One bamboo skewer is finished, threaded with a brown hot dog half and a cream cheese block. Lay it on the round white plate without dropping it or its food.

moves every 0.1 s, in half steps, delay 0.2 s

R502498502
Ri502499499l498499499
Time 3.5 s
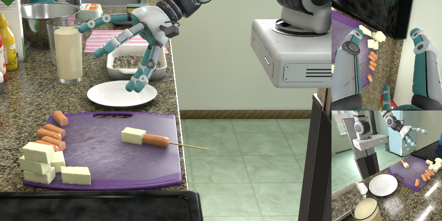C523 R475592531427556462435460565158t500410647i585472647m553573647r447573647l415472647e577476584

Ri510497495l490497495
Ri519494490l481494490
Ri518494489l482494489
Ri517495487l483495487
hold
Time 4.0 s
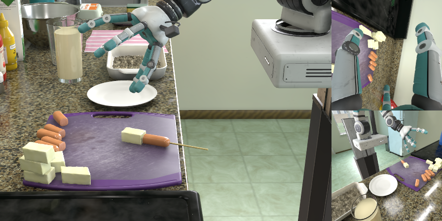C523 R475592531427557462435460565158t500410647i600467640m553573647r447573647l400467640e577476584

Ri509497492l491497492
hold
Ri504498496l496498496
R494500503500504498500t500504500m498497500r502497500
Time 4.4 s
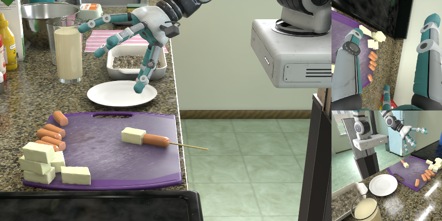C523 R475592531427557462435460565158t500410647i610464632m553573647r447573647l390464632e577476584

R484500501499510494500t500507500m496494500r504494500
R478502500497516488500t500510500m494492500r506492500
R476504500495520484500t500510500m494492500r506492500
R476508502492522479500t500508500m494492500r506492500
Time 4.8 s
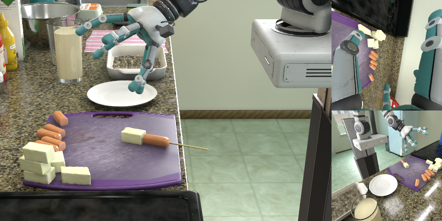C523 R472592531427559466437462568152t500416647i612463630m549568647r451568647l388463630e576476583

R475510506490522477500t500506500m494492500r506492500
R479512508486522477500t500505500m494491500r506491500
R483514509484522476500t500506500m494491500r506491500
R487516511484522476500t500507500m494491500r506491500
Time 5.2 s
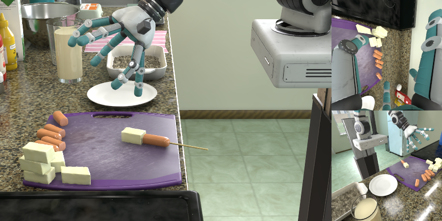C523 R467595531432569473445477580128t500427647i612463629m542558647r458558647l388463629e572477581

R491518513482520476500t500507500m493491500r507491500
R495516516482518478500t500508500m493491500r507491500
R499516516484516480500t500508500m493491500r507491500
R501516514483514482500t500508500m493491500r507491500
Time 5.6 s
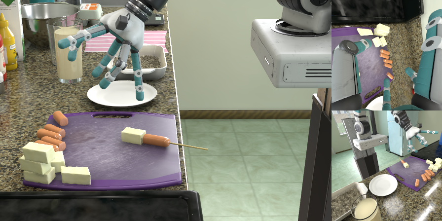C523 R464599533442577474456498590104t500435647i612463629m534547647r466547647l388463629e567479580

R505520516481516482500t500508500m493491500r507491500
R506524521479518482500t500509500m497495500r503495500
R510526521480518480500t500510500m497495500r503495500
R514528521478520478500t500510500
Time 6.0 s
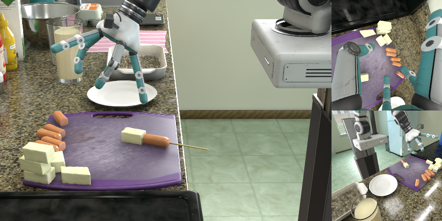C523 R464604536450581470469516594080t500445647i612463629m526536647r474536647l388463629e563480580

R520530524478520478500t500506500
R522532524480520478500t500506500
R526534522482520478500t500504499m498497499r502497499
R532536523482520476500m500500499r500500499
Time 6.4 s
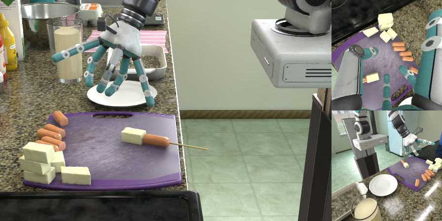C523 R468610540459583463488535593067t500456647i612463629m524533647r476533647l388463629e559481581

R536538523484518475500t500501500m500501500r500501500
R540540524486518475500
R540540522488518475500
R541538518490516475500
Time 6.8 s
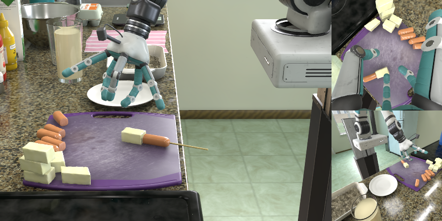C523 R475619545469585458509547588064t500460647i612463629m523532647r477532647l388463629e554483583

R537532515494510479500
R533526513497508484500
R525518508499506486500
R518510506501502490500
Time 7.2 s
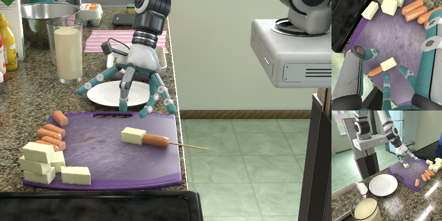C523 R483627548479587455527549583065t500460647i612463629m524533647r476533647l388463629e548485584

R508506505
hold
R502498502
hold
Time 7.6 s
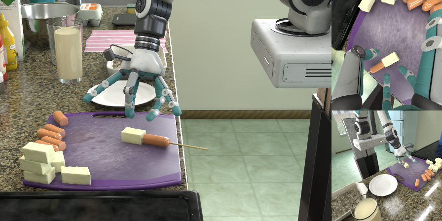C523 R486630549483588456531547583065t500460647i612463629m524533647r476533647l388463629e547486584

hold
hold
R504498502
R504496504
R504496504
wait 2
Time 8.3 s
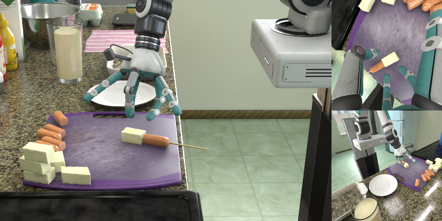C523 R486630549483588456531547583065t500460647i612463629m524533647r476533647l388463629e547486584

R507510495510502495500t500502500m499498500r501498500
R509522487519504492500t500503499m498497499r502497499
R507526485517504493500t500507498i496502503m497495498r504495498l504502503
R505526490512504497500t500503500i501500500m499498500r501498500l499500500
R504526498506502499500t500503501m498497501r502497501
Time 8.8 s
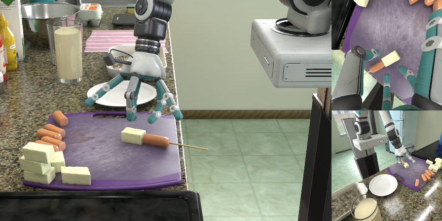C523 R487633548486592463534540585062t500461647i612463629m523531647r477531647l388463629e546487581

R504524502t500503501
R502520504t500504500m497496500r503496500
R500514502t500502499m499498499r501498499
R502510502t500505498i497501503m497496498r503496498l503501503
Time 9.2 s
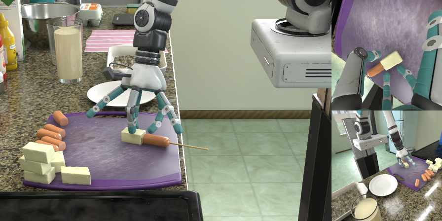C523 R488639546487594468536534587053t500466647i612463629m520528647r480528647l388463629e542490578

R502506502t500502500i501500500m498498500r502498500l499500500
R502502502t500503501m498498501r502497501
Ri501500499m498498501l499500499
Rt500502499m499498499r501498499
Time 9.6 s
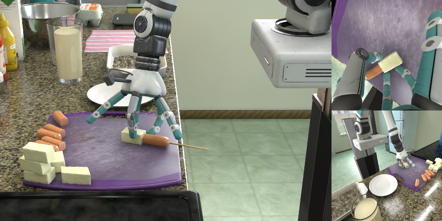C523 R488642547487594468536534587043t500471645i612464630m518524646r482524646l388464630e539491578

Rt500501500m500499500r501499500
Rt500504500m498497500r503497500
Rt500503501
R502500500t500502500m497496500r500499500
Rm499499499r501498499
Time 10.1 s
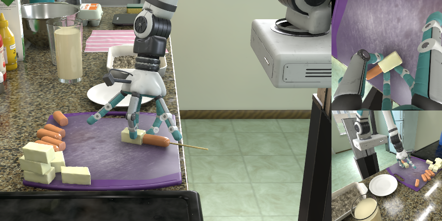C523 R488642547487594468536534587038t500474646i611464631m516522646r484522647l389464631e539491578

Rt500505497i501500499m498497498r503496498l499500499
R502498502t500508496i498501502m497495497r504494497l502501502
Rt500509496i495501504m496495497r504493497l505501504
Ri493502505l507502505
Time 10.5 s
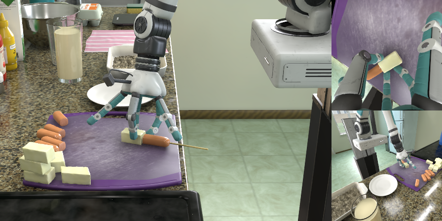C523 R488642546487594468536534587035t500475646i610464632m515521646r485521647l390464632e539491578

Rt500507497i494502505m497495498l506502505
Ri494502504l506502504
Ri494502504l506502504
hold
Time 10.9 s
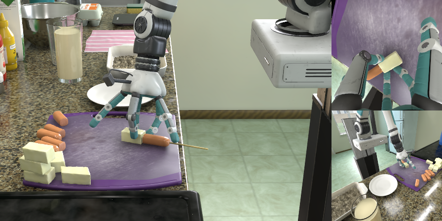C523 R488642546487594468536534587032t500477645i603467637m514520645r486520646l397467637e539491578

R502496502i495501503m498495498l505501503
R502488502
R501478506i496501502r503493497l504501502
R501470512492500503500
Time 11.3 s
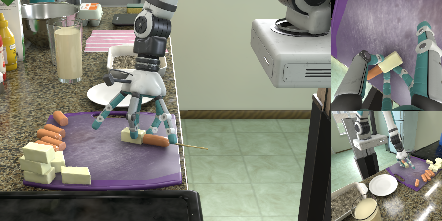C523 R488642547487594468536534587032t500477645i597468641m513520646r486520646l403468641e539491578

R498466518483500507500
R496462528477500508500i497501501m499494498l503501501
R492460541473500512500
R486458565471500513500i497501501l503501501
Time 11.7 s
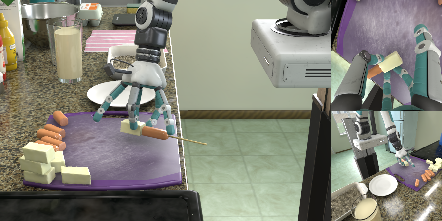C523 R487636548485591463535540585031t500477645i593469643m513520646r487520646l407469643e543488581

R482460587469500513500
R479470599473500512500
R477480604481500508500
R475490606490500505500
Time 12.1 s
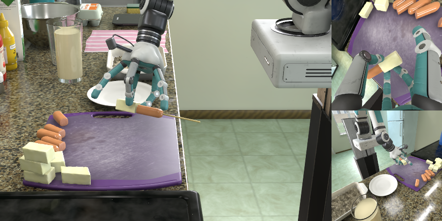C523 R484627561477579444530561573031t500477645i590471645m514519646r487520646l410471645e545487594

R475498606494500501500
R475506604
R475512602502500500500
R475516602510500497500
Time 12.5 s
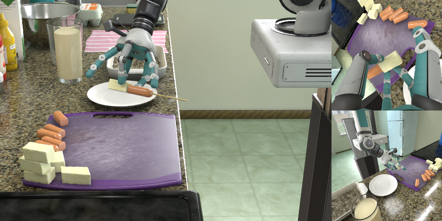C523 R477624585473572436527570566031t500477645i589471645m514519646r487520646l411471645e542491608

R477522598517500493500r501493497
R479524582523500492500
R482524567525500490500
R488520545523500490500
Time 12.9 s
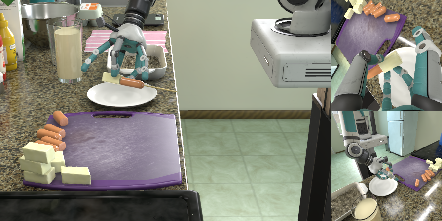C523 R472628607476576440529565570031t500477645i589471645m514519646r487520646l411471645e538497618

R491516529519500494500
R496510518512502495500
R499506510508502497500
Rm499493498
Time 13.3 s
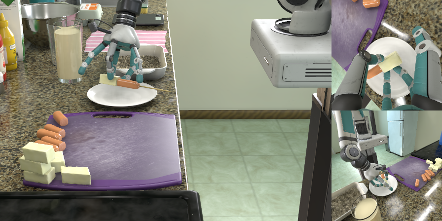C523 R468634619481586453532551580031t500477645i589471645m514519646r487519646l411471645e535499619

hold
R502498500
hold
hold
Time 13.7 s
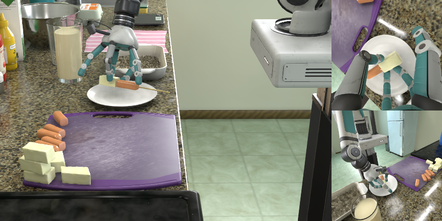C523 R468635621482588456534547581031t500477646i589471645m514519646r487519646l411471645e535499619

hold
R502498498m499494497r500494498
hold
R502498498
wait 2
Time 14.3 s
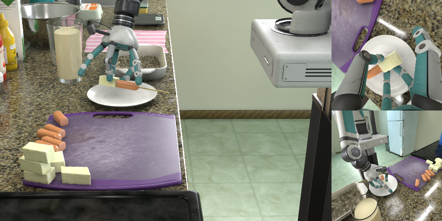C523 R468635620482588456534547581031t500477646i589471645m514519646r487519646l411471645e535499619

R502508500510498497500
R502518500519498492500
R500522500517500491500
R500522500512500495500
R502516500508500499500
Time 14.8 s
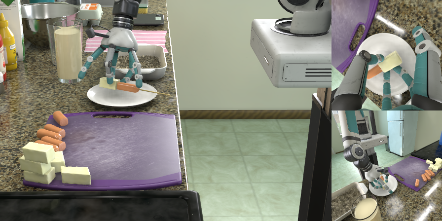C523 R468637621485592463534540585031t500477646i589471645m514519646r487519646l411471645e534500617

R504510500
R504506500
R502504500
hold
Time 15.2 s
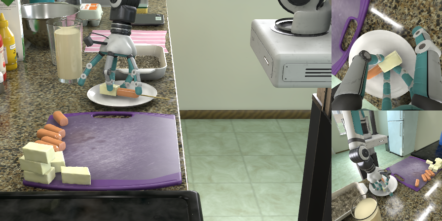C523 R468641621487594469535534587031t500477646i589471645m514519646r486519646l411471645e532501616

hold
Rt500505498m500495498r500495498
R502496500t500502499m500498499r500498499
R502494500t500499500m500501500r500501500
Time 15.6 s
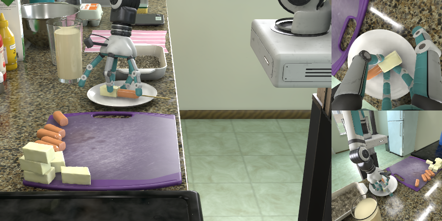C523 R468642621487594469535534587031t500476646i589471645m514519646r486519646l411471645e532501616

R502492500
R502492500m501501500r499501500
R502488500m501500500r500499500
R502476502t500499500m501501500r499501500
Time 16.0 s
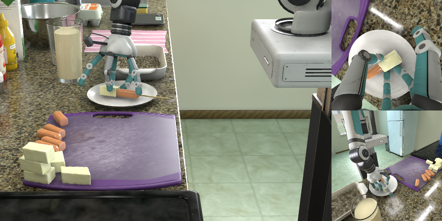C523 R468641621487594469535534587034t500475646i589471645m514520646r486520646l411471645e532501616

R504464504498500502500
R507452511488500505500t500494500i511497494m503504500r496505500l490497494
R510442519475500510500t500498500i516495491m502502500r498502500l484495491
R513436531467500513500t500495501i516495490m503504501r497504501l486496491
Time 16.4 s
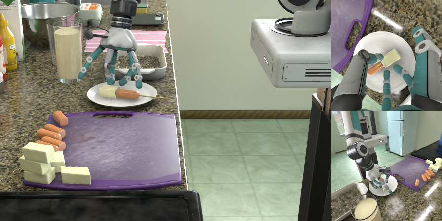C523 R468635621486593467535536587036t500474646i590471645m515521646r485521646l410471645e535498615

R517436538465500515500t500493501i512496491m504506501r496506501l489497492
R517444536469500513500t500490500i508497493m506509500r494508500l491497493
R513458529473500512500t500491500i506498495m506508500r494508500
R509478517r496505500l496499497
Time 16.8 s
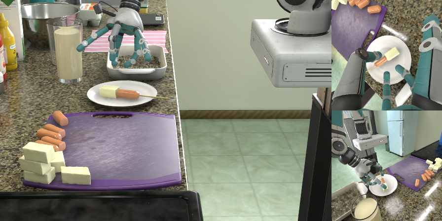C523 R471621628477581446530559575050t500466647i608465633m519526646r481527647l393466634e541496622

R504494504496500502500
R502498498l499500499
hold
R502498500
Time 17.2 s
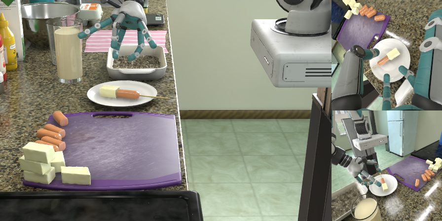C523 R472617631474575438528567569065t500459647i613463629m524533646r476533647l388464630e543497626

hold
Rl498499498
hold
hold
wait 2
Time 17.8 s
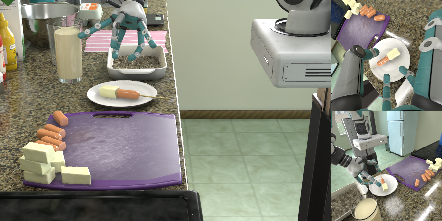C523 R472617631474575439528567569066t500459647i613463629m524533646r476533647l387463629e543497626

hold
hold
hold
hold
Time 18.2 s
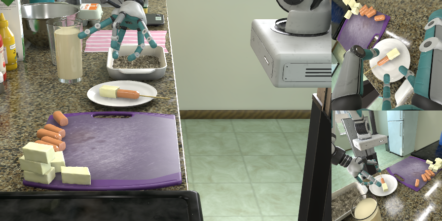C523 R472617631474575439528567569066t500459647i613463629m524533646r476533647l387463629e543497626

hold
hold
hold
hold
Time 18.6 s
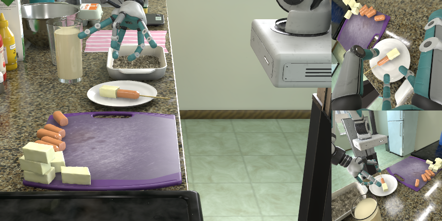C523 R472617631474575439528567569066t500459647i613463629m524533646r476533647l387463629e543497626

done
